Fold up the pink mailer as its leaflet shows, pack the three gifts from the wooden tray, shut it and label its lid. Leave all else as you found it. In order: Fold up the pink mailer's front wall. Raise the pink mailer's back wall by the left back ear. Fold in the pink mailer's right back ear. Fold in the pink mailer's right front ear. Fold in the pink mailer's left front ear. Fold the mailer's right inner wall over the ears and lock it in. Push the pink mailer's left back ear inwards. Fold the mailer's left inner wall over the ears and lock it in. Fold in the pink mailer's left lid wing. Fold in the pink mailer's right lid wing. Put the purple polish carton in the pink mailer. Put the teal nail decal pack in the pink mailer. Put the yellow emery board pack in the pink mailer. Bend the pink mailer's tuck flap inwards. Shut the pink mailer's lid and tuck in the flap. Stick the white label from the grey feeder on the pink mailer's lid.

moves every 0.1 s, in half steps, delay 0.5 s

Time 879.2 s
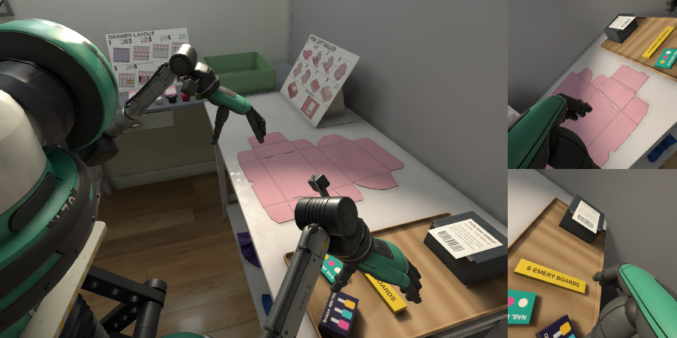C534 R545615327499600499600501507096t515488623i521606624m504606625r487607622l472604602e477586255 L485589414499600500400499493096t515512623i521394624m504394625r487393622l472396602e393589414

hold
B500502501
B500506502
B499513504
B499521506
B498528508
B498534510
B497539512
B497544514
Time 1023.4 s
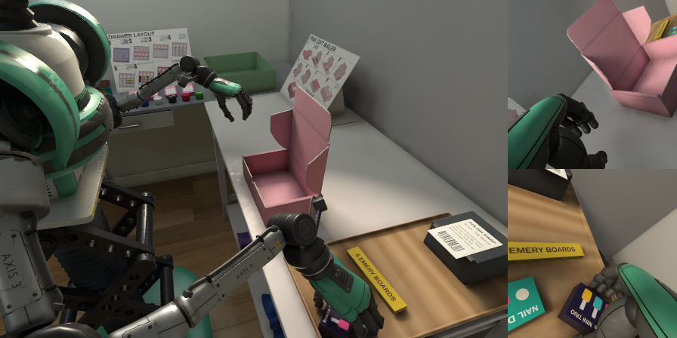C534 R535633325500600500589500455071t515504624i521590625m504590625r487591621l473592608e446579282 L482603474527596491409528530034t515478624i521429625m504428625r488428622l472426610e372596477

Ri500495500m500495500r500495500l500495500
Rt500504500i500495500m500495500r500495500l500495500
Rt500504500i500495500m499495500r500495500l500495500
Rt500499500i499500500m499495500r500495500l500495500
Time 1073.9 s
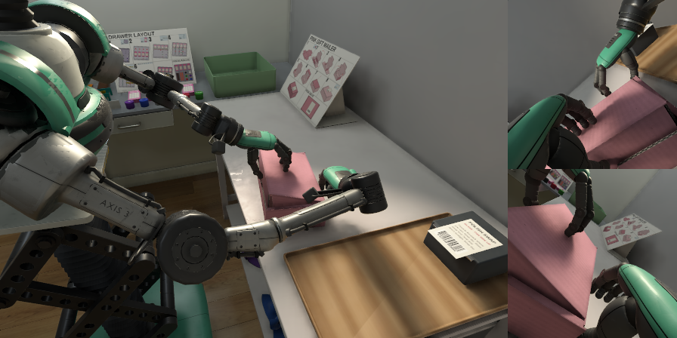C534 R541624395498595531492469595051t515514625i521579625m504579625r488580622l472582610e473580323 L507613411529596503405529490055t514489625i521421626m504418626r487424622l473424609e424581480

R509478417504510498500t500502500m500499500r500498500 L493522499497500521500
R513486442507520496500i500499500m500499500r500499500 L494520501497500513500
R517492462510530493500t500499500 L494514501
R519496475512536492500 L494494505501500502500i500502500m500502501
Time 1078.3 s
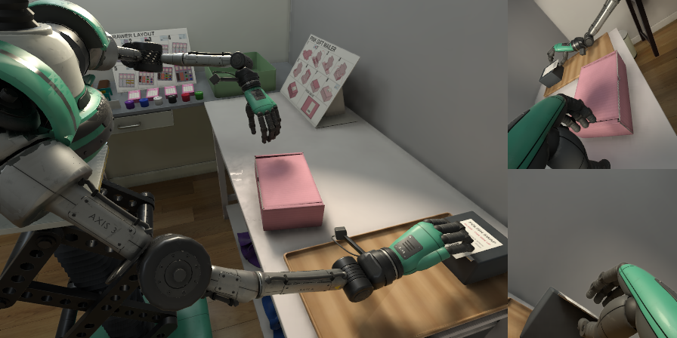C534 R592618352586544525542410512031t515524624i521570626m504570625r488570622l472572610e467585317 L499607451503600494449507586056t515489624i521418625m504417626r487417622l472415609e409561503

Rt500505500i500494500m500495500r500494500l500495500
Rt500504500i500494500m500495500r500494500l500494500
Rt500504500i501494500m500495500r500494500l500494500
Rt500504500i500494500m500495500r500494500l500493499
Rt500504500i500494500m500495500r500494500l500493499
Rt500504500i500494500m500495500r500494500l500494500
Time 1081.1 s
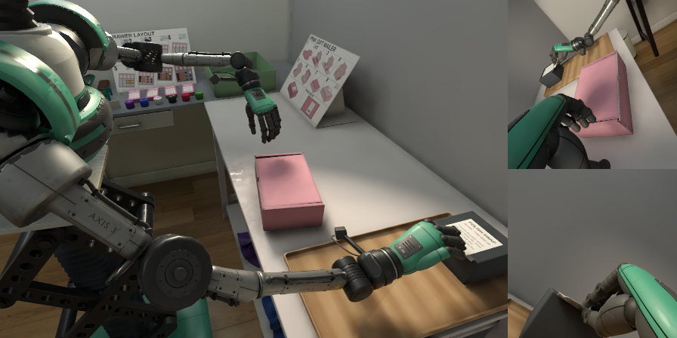C534 R592617352587544524542410512000t516539624i521550626m505551624r488549622l473549609e467585317 L499607451503600494449507586056t515489624i521418625m504417626r487417622l472415609e409561503

R462406488m500497498r500499500
R456398489
R449410501e438538480
R436448533499502498500e429562523
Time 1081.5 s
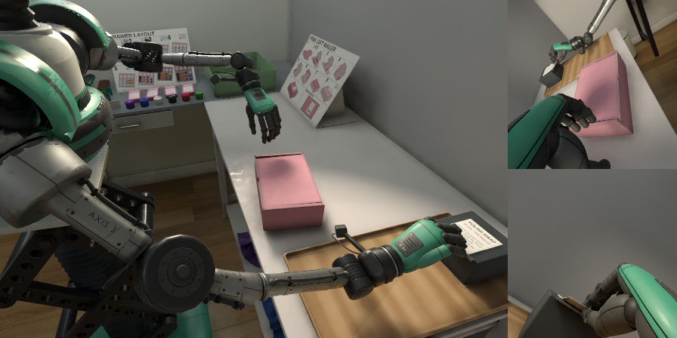C534 R591615352586544524542410512000t516539624i521550625m505551625r488548621l473549609e468583313 L499608451503600494449507586056t515489624i521418625m504417626r487417622l472415609e409561503

R422484558499506498500e422570549
R413502571499508498500e426560544
R413500571501508497500e438538527
R413504571499508498500
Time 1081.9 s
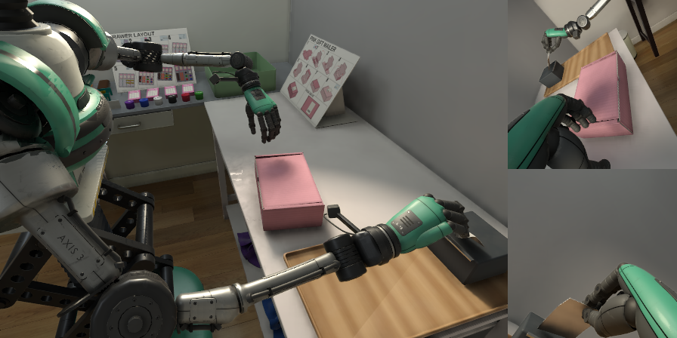C534 R584597350586544524543410512000t515540624i522549625m504553625r488547621l473549609e458586302 L499607451503600494449507586056t515489624i521418625m504417626r487417622l472415609e409560503

R413504571499508498500
R412504574500506500500
R414504573502506499500
R414504573501506497500t503515495i498493497m500495498r500499500
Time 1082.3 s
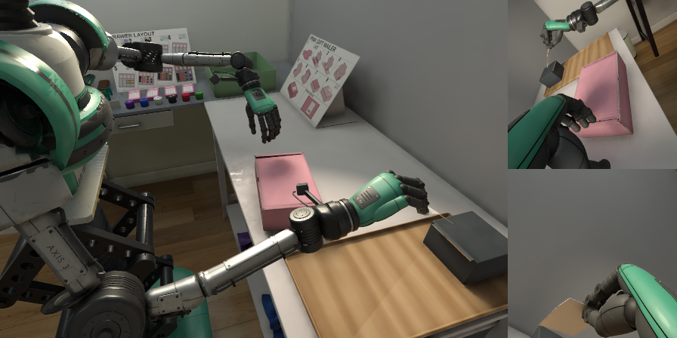C534 R568593361587543521542410511000t515540624i522549625m504553625r488547621l473549609e443598308 L499607451503600494449507586056t515489624i521418625m504417626r487417622l472415609e409561503

R414504573499506498500
R414502573499506498500e456512533
R414502573500506500500e472508523
R414504573502506499500e488504515
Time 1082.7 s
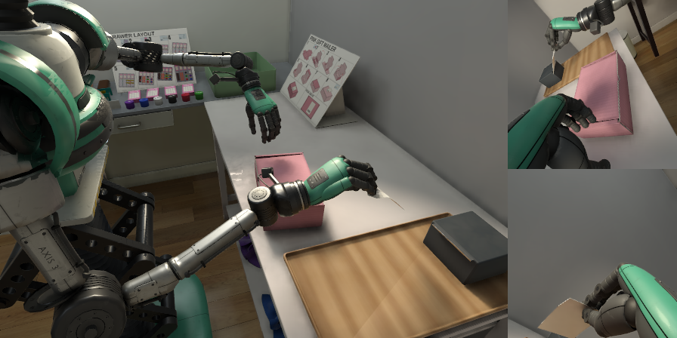C534 R550593375589543517542410508000t515540624i522549625m504553625r488547621l473549609e432604312 L499607451503600494449507586056t515489624i521418625m504417626r487417622l472415609e409560503

R415504572502506499500e502502513
R415502572499506498500e506502517
R424502563499506498500e514500518
R454504537e511500512
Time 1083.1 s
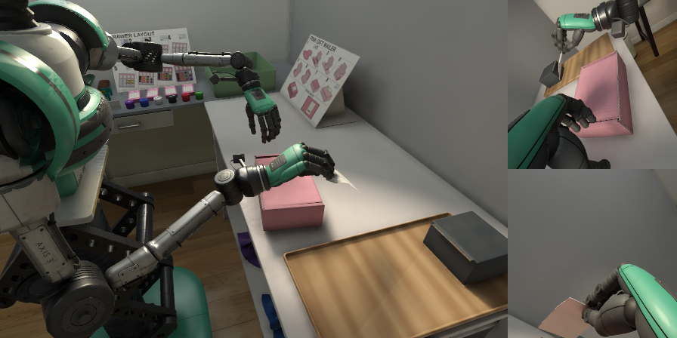C534 R531594391590542512541409506000t515539624i521549625m504552625r488546621l473549609e421607320 L499607451503600494449507586056t515489624i521418625m504417626r487417622l472415609e409560503

R484502513
hold
hold
hold
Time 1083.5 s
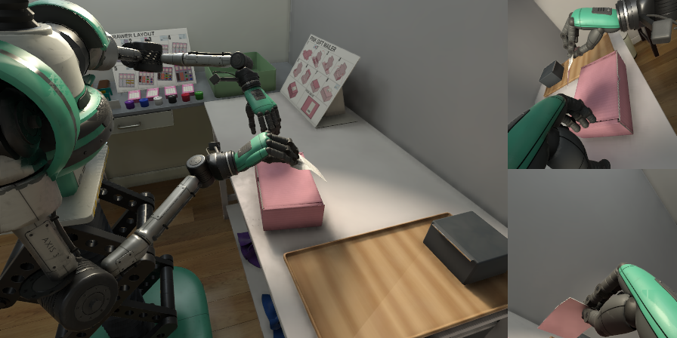C534 R514594405591541508541409504000t515539624i521549625m504552625r488546621l473549609e422608324 L499607451503600494449507586056t515489624i521418625m504417626r487417622l472415609e409561503

hold
R496516502512510501500 L517498485504510500500
R492532502521516503500 L537498470508518503500
R490538503519514502500 L548496458511524504500
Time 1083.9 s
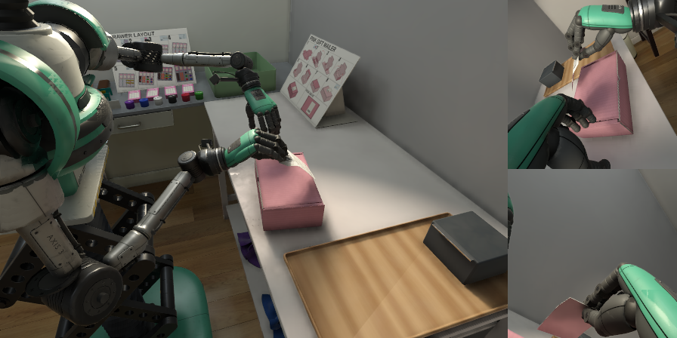C534 R512595406591541508540409503000t515539624i521549625m504552625r488546621l473549609e422608324 L499607451503600494449507586056t515489624i521418625m504417626r487417622l472415609e409561503

R496532500 L549496459511524504500
R490530498t504516494m500495497r500499500 L547496456510524502500
R481532498 L545496457510522502500e571488450
R479534497 L545494457510522502500e571482446
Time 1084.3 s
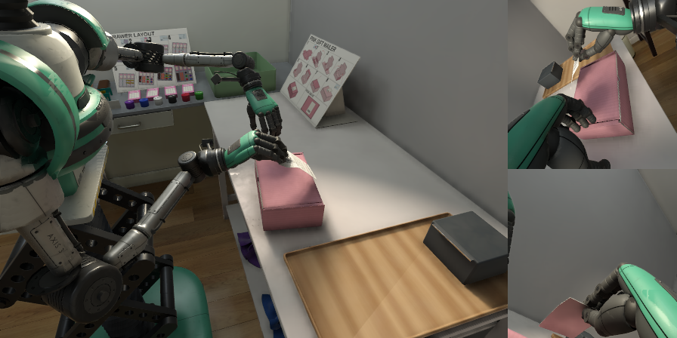C534 R511597406591541506541409498000t515539624i521549625m504552625r488546621l473549609e422608325 L501607449503600496453505588056t515489624i521418625m504417626r487417622l472415609e410561502

R481536498 L546494459510524502500
R486538498 L547496456510524502500
R488538499 L544498453508522503500
R495524498 L529506438505514502500
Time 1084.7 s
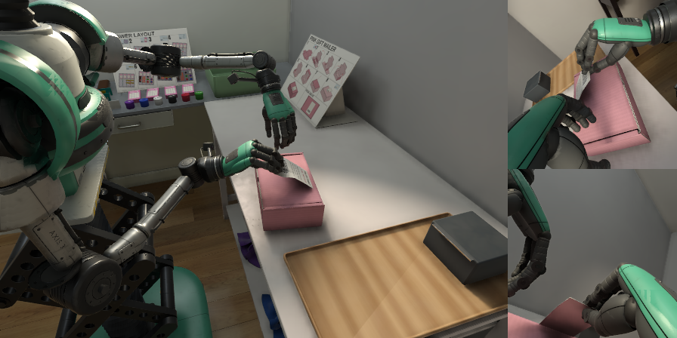C534 R509603406591541504541409490000t515539624i521549625m504552625r488545621l473549609e420608329 L511607441500600502468498595056t515489624i521418625m504417626r487417622l472415609e426562493

L513514424
L505520421502500499500
L502524434
L502528459
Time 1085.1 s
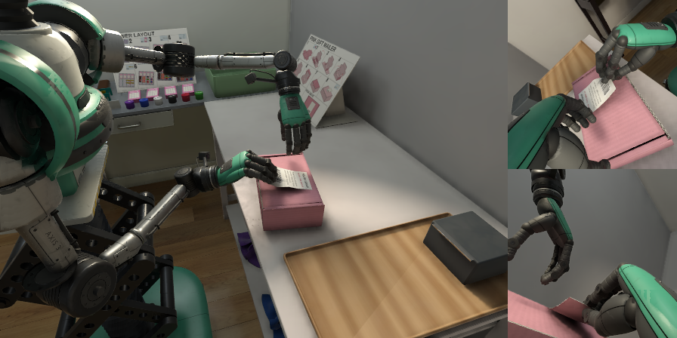C534 R506611406591541504541409491000t516539624i521549625m504552624r488545621l473549609e418608327 L520606433499600509484491598056t515489624i521418625m504417626r487417622l472415609e440558481

L501530484
L500530500
L499526503
L500518500
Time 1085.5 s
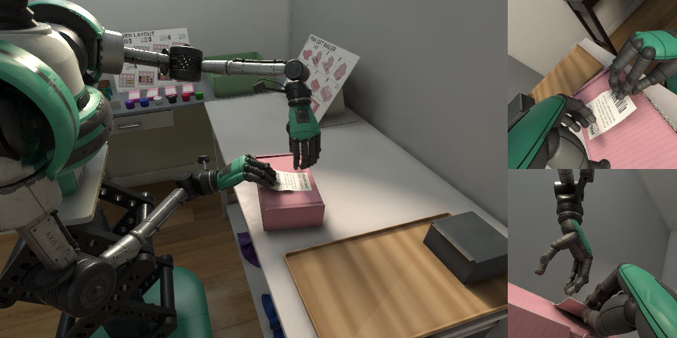C534 R505613406591541504541409491000t516539624i521549625m504551624r488545621l473549609e418608327 L523609419498599511488489599056t515489624i521418625m504417626r487417622l472415609e447558470

Ri499494498r501499499 L500510500
hold
hold
R501496502t502508498i499496499m501497499
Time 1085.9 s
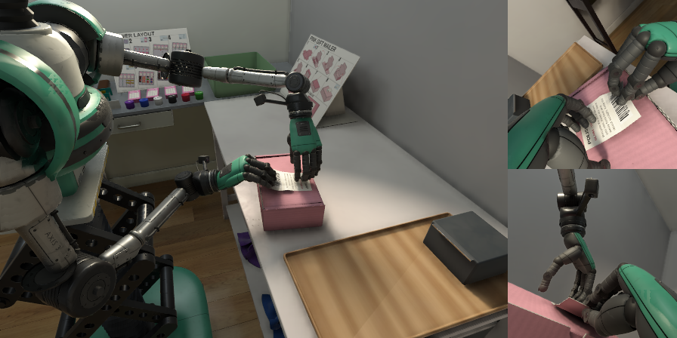C534 R505613406591541504541409491000t516539624i521549625m504551624r488545621l473549609e418608327 L523615415499599511488489599056t515489624i521418625m504417626r487417622l472415609e448560466

R503494501t500499500i500499500m500499500r499500500
R504492500i500501500m500501500r499501500l500501500 Lm500498501
R504492500t500498500m500502500r500502500l500502500 Li500498500
R507492501t500498500i500502501m500503500r500503500l500503500 Lm500497501
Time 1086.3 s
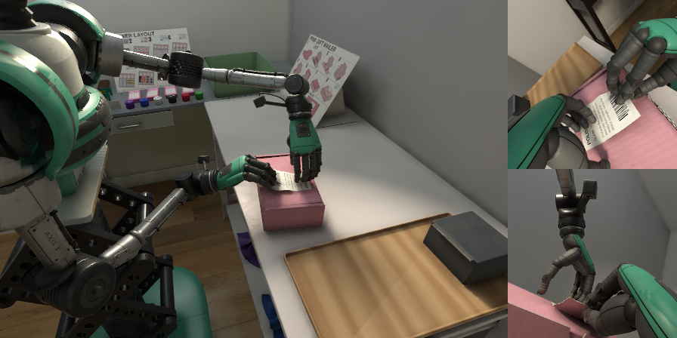C534 R505613406591541504541409491000t516540624i521550625m504552624r488545621l473549609e418608327 L523615415499599510488490599055t515489624i521419625m504419625r487417622l472415609e448561466

R507492501t500497500i500503501m500503500r500503500l500504500
R507492501t501491500i500511501m500508500r500514501l499512500
R504492500t501484499i500511499m500512500r500518501l500517500 Li501498500
R504492500t501477499i500518499m500512500r500520501l500516500e508500498 Lm499496501
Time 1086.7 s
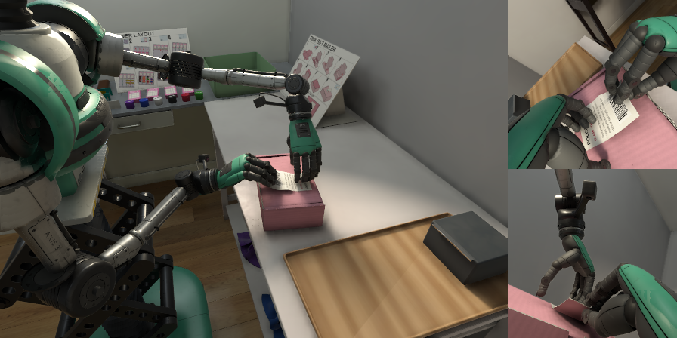C534 R506612406591541505541409491000t515538624i521551625m504553625r488546621l473550609e418608327 L523615415499600510488490599055t515489624i521419625m504419625r487417622l472415609e448561466

R504492500t501478498i500515499m500514500r500512500l500514500
Rt502483499i500511500m500509501r500510500l500510500
Li500498501
R499500503t503496500m500502500
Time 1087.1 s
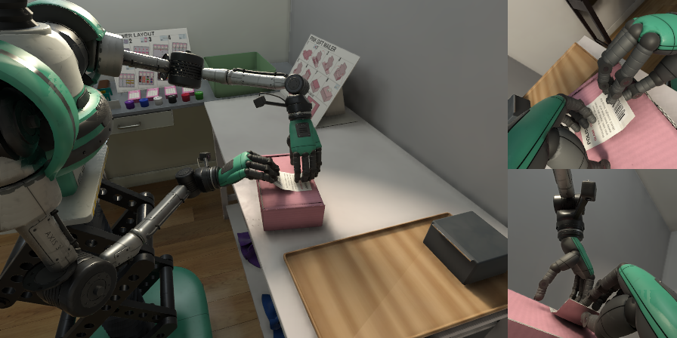C534 R507610406591541504541409491012t515532624i521557626m504559625r488556621l472559609e419608328 L523615415499600510488490599055t515489624i521418625m504419625r487417622l472415609e448561466

Rt503499500 Lm500496501
Rt503500500
Rt503501501 Li499498500
R496500500t502502501 Lm500497501
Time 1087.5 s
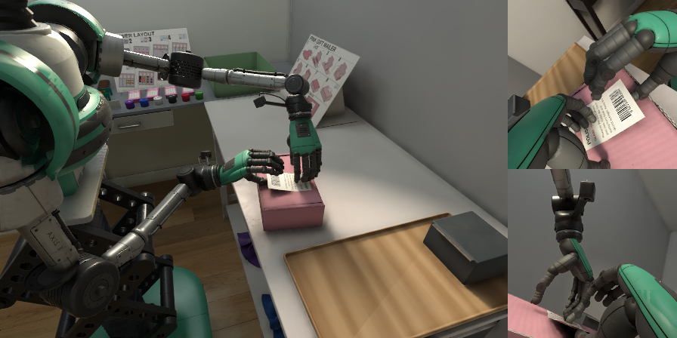C534 R508609406591541504541409491050t514509623i521574625m504574625r488574622l473577609e420608327 L523615415499599510488490599056t515489624i522418625m504418625r487417622l472415609e448561466

R488500499t501503501
R484500499t500503501
R482500500t500503500
R485500501t500503500 Lm500498501
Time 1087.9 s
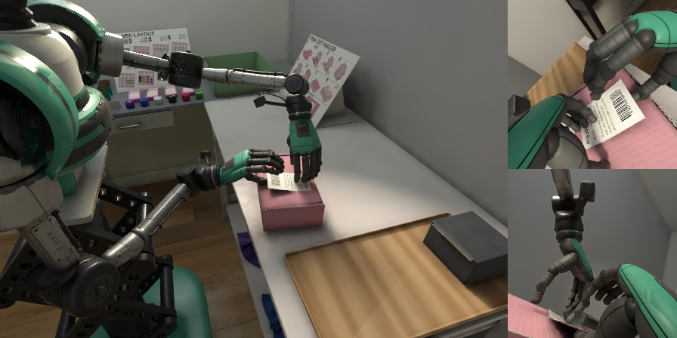C534 R507609406591541504541409491051t515509623i521575625m504576625r488576622l473578609e420608327 L523615415499600510488490599057t515489624i522418626m504417625r487417622l472415609e448561466

R489500501t499503500 Li499499499
hold
Rt499502500
Rt499503500 Li500501500
